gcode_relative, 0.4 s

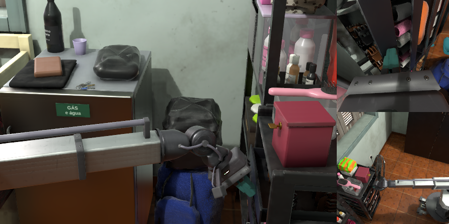R 862 260 754, 71 0 -71, -71 0 -71, 0. Camera 745 -688 1408, -8 90 -43, 100 10 1

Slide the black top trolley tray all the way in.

G91 G1 X4.7 Y0.3 Z-0.6
